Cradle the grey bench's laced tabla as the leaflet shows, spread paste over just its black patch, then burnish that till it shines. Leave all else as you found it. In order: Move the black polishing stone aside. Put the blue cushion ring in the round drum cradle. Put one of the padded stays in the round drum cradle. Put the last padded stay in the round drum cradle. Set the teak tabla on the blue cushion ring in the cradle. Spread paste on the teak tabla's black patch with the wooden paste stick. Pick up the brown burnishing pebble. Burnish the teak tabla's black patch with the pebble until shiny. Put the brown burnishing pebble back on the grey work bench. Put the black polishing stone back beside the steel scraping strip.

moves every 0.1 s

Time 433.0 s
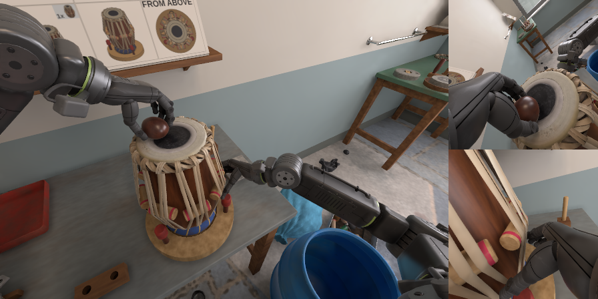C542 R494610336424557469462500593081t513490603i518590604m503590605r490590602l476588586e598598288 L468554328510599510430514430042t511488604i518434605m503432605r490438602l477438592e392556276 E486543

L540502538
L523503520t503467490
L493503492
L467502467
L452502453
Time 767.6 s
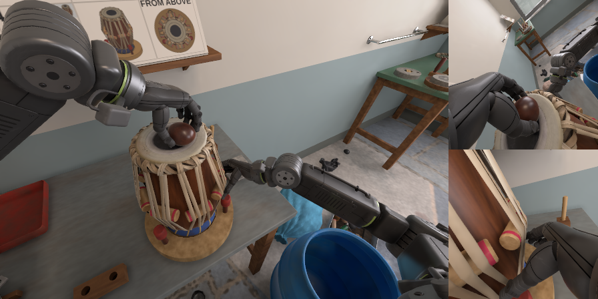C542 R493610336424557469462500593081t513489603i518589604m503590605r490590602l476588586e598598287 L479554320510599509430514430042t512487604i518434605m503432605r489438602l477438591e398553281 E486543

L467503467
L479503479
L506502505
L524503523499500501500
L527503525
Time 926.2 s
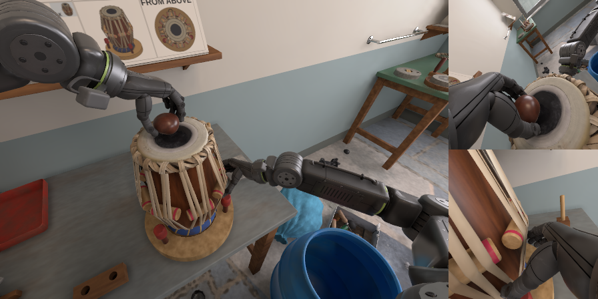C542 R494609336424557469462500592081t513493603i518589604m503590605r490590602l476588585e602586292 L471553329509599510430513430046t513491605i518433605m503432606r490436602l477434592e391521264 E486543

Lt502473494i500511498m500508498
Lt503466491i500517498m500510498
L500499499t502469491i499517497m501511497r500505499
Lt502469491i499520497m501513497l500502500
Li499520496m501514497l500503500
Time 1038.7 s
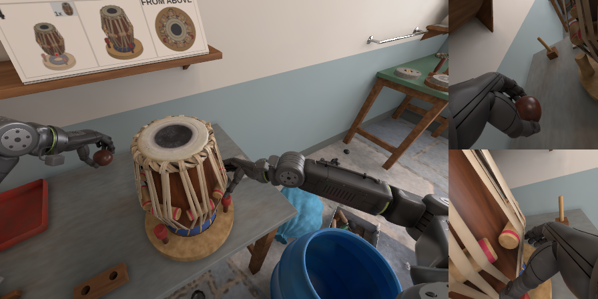C542 R495609336424557469462500592081t513489603i518589604m503590605r490590602l476588585e604585292 L415592345506599513458514410042t514489605i517436605m503434605r490440602l477439592e381578252 E486543

R496500497 L527450484500508500500e495474507
L527449484500507500500e494466507
L528449484499507499500e493458506
L528450483499508499500e495457506
L529451484499509499500e498460507
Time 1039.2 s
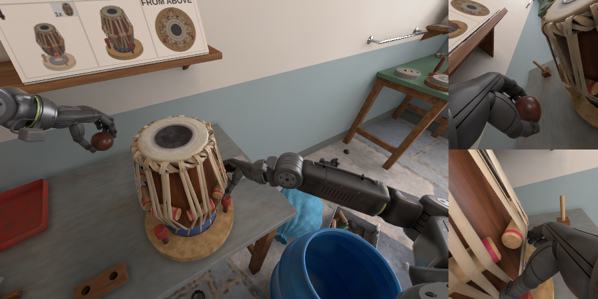C542 R494609336424557469462499592081t513489603i518589604m503590605r490590602l476588585e603586292 L426571338507599512449514415042t512490605i517436605m503434605r490440602l477439592e379563254 E486543

L530451484500509500500e500460508
R500500499e499501501 L533452485500510500500e504461510
Re499501502 L534454485500510500500e506460510
L537456486500509499500e509459511
L540459488500506499500e512464514
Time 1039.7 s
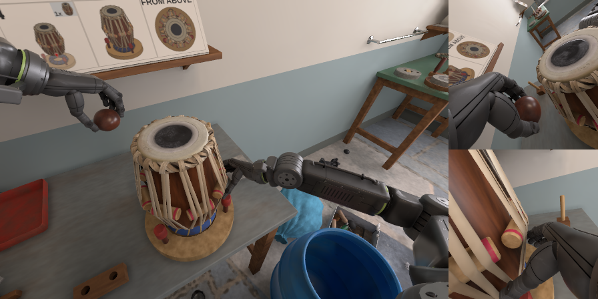C542 R494609336424557469462500592081t513489603i518589604m503590605r490590602l476588585e603586292 L441552333508599511438514423042t512490605i517436605m503434605r490440602l477439592e380546258 E486543

L545466490500505499500e515466516
L549475493500506500500e519470520
L552486497500506500500e521477523
L552494499500506500500e522486525
L543505500500505499500e518494521
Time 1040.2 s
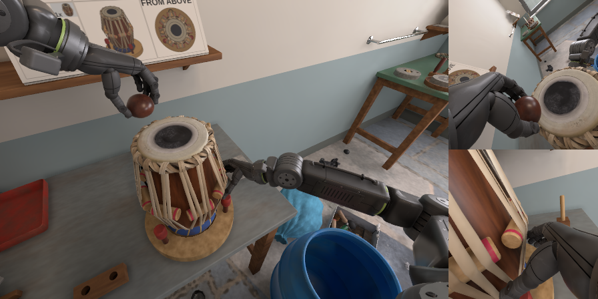C542 R494609336424557469462499592081t513489603i518589604m503590605r490590602l476588585e603586292 L462544331509599510431513428042t512489605i517436605m503434605r490440602l477439592e388534266 E486543

L531514500500504499500e512502515
L517518499
L507519499
L501515498
L499511498
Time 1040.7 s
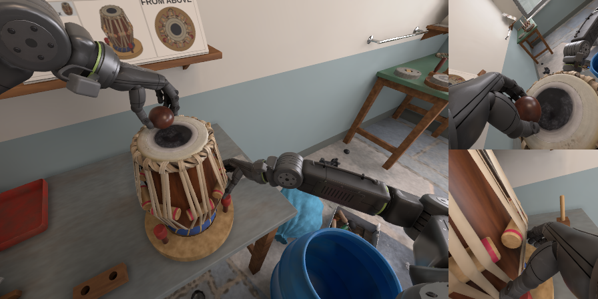C542 R494609336424557469462499592081t513489603i518589604m503590605r490590602l476588585e603586292 L468551331510599509430514430042t512490605i517436605m503434605r490440602l477439592e390536270 E486543

L500506499
hold
hold
hold
L499499498
hold
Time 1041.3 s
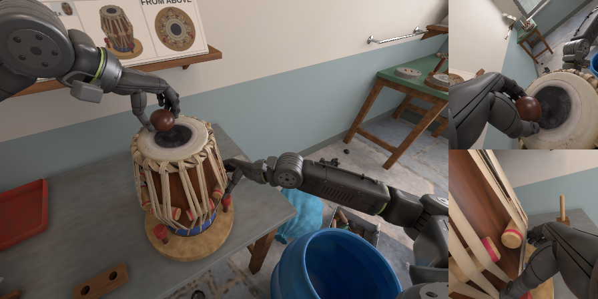C542 R494609336424557469462499592081t513489603i518589604m503590605r490590602l476588585e603586292 L468553332510599510430514430042t512490605i517436605m503434605r490440602l477439592e390537270 E486543

hold
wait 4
Lt500466490m501511497r500503500
hold
hold
hold
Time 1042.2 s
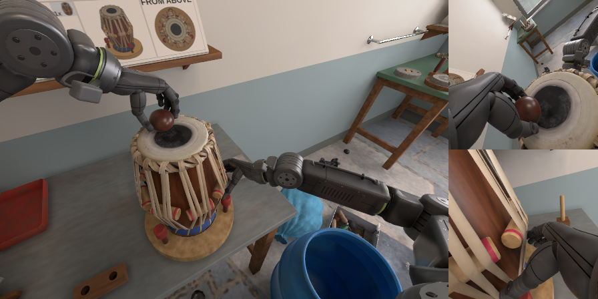C542 R494609336424557469462499592081t513489603i518589604m503590605r490590602l476588585e603586292 L468553331510599510430514430042t511489604i517436605m503434605r489439603l477439592e390537270 E486543

hold
hold
hold
hold
hold
Lt503466491r501505499
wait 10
L500500499
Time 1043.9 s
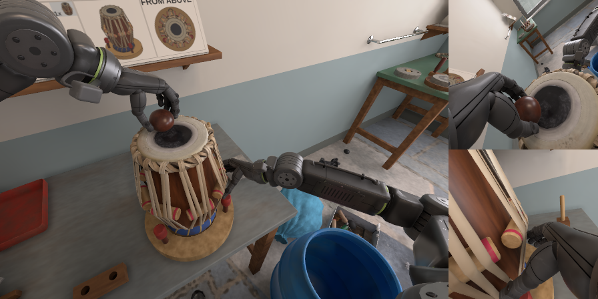C542 R494609336424557469462499592081t513489603i518589604m503590605r490590602l476588585e603586292 L468553331510599510430514430042t511490605i517436605m503434605r489439603l477439592e390537270 E486543

L500501499501500500500
L500502499
L499502498
L490502490t504466490
L480502481
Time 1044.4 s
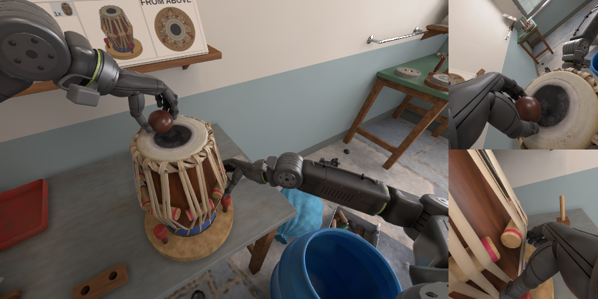C542 R494609336424557469462499592081t513489603i518589604m503590605r490590602l476588585e603586292 L466553330510599511430515430042t512489604i517436605m503434605r489439602l477439592e389537269 E486543

L488502488
L506501506
L521502520
L525502524
L509502507t501466491
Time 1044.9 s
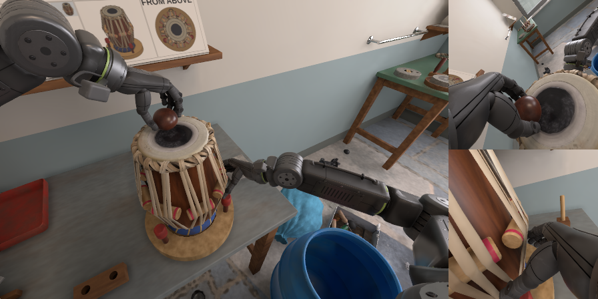C542 R494609336424557469462499593081t513489603i518589604m503590605r490590602l476588585e603586293 L469553333510599510430514430042t514490604i517436605m503434605r489440602l477439592e391537272 E486543

L488502487
L479502479
L482501482
L499501500
L517502517
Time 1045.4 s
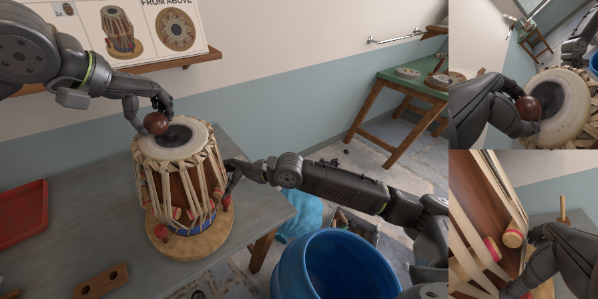C542 R494609336424557469462499592081t513489603i518589604m503590605r490590602l476588585e603586293 L466553330510599511430515430042t513490604i517436605m503434605r489440602l477439592e388539268 E486543

L519502518
L510502508t500466491
L490502489
L476501475
L482502481
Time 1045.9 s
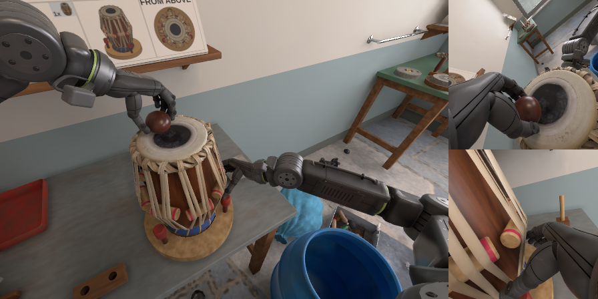C542 R494609336424557469462499592081t513489603i518589604m503590605r490590602l476588585e603586292 L465553329510599511430515430042t512490604i517436605m503434605r489440602l477439592e388539269 E486543

L498502498
L519502518
L530502529
L517502515
L493502492
